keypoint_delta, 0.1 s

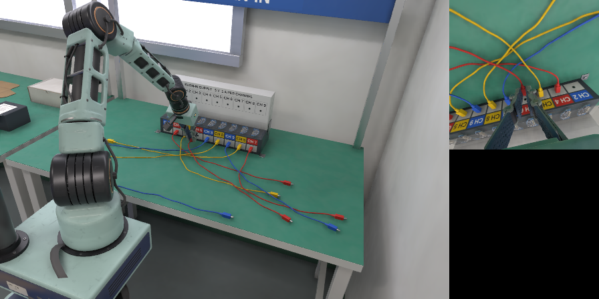R -94 629 1169, 17 87 47, -94 0 34, 11. Base. Camera 674, 3 50 86, 100 -6 0

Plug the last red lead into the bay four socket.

R508500502489500504509500497 B500500500
